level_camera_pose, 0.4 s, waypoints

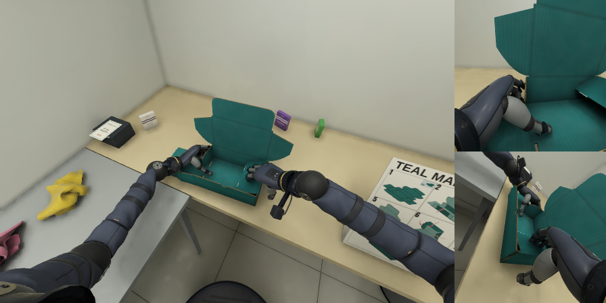R 111 572 335, -3 98 19, -71 -16 69, 77, tips 15 0 124, 21 91 124, 4 92 125, -13 91 121, -28 92 108. L -64 616 491, 79 61 9, -21 40 -89, 66, tips 29 10 123, 15 -99 126, 6 -43 75, -10 -40 66, -21 -39 60. Base. Head 6 49. Camera 644, 0 75 66, 100 0 0
R528643334497598519429484569077t500500500i500500500m500500500r500500500l500500500 L484654373579561509479540411066t500500500i500500500m500500500r500500500l500500500 B500500500 E500500

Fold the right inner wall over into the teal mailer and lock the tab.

R528644338488599511415484550062t500511501i500492501m500497500r500493500l500493501 L484657373577563511477543412050t472495499i502506501 E499499
